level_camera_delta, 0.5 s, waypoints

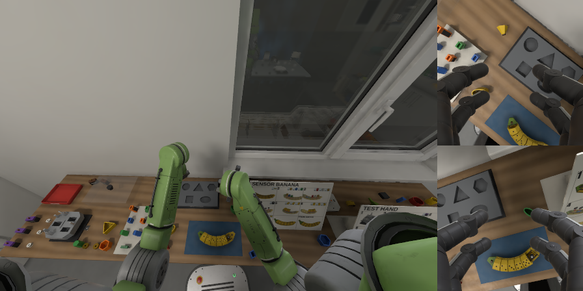R 51 629 313, 0 92 39, 95 12 -29, 46, tips 18 -31 146, 18 31 147, -18 31 146, -18 -31 146. L -208 603 363, -25 94 24, 81 7 58, 48, tips 19 32 147, 18 -32 146, -18 -32 147, -18 32 146. Base. Camera 927, 0 73 69, 100 0 0

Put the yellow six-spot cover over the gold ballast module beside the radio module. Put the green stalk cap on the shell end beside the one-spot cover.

R502462520505485501499t500501500i500500500m500500500r500500500 L500500500500500500499t500500500i500500500m500500500r500500500 B500500500
